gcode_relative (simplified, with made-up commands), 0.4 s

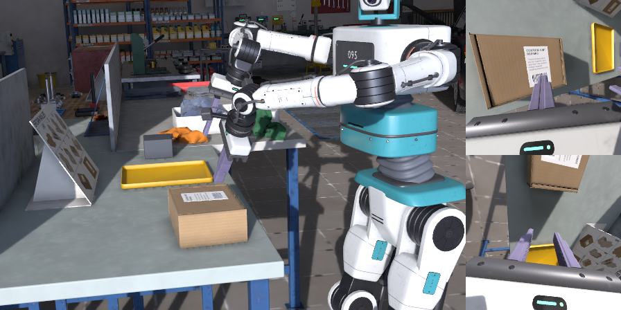R 483 -187 1010, 29 -30 -91, 93 -12 34, 50. L 541 15 938, 14 -54 -83, -11 -84 53, 0. Base. Camera 1003 1523 1355, -31 -92 -22, -95 32 -4

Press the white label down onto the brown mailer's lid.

T2 G91 G1 X4.4 Y88.2 Z41.0 A9.9 B-0.3 C-0.2 S41.2
